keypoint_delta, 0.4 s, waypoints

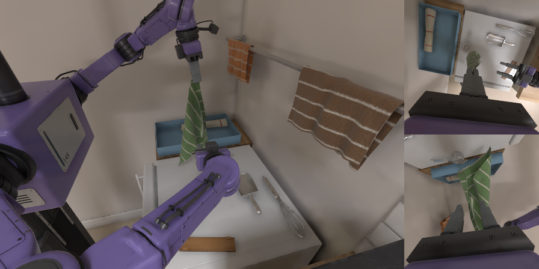R 5 394 493, -17 33 93, -98 0 -18, 39. L -24 202 637, 15 98 9, 26 5 -96, 2. Base. Camera 644, -1 57 82, 100 2 0

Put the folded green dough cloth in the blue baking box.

R491495514500500499508501502 L498500496497500512492500501 B500500500
